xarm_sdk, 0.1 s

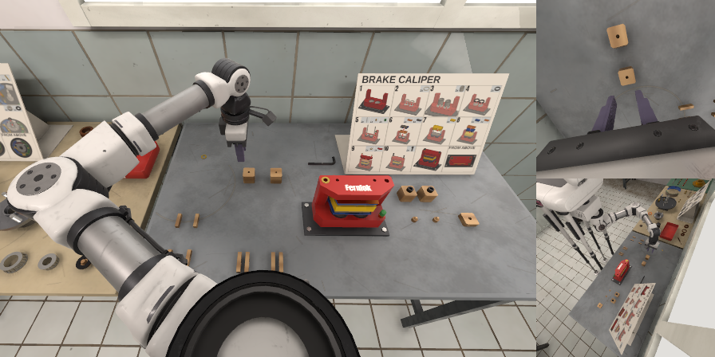R 728 48 115, -1 -1 -100, -100 6 1, 34. Base. Head -3 52. Camera 245 -4 605, 62 -3 -79, -5 -100 0
arm.set_servo_cartesian([727.7, 47.9, 115.4, 179.7, -0.7, -93.2])
arm.set_gripper_position(262)
base.move(0.0, 0.0, 0.0)
head.move(-2.9, 51.9)

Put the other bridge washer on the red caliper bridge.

arm.set_servo_cartesian([764.5, 103.0, 93.4, 180.1, -0.1, -93.2])
base.move(-0.1, 0.0, 0.0)
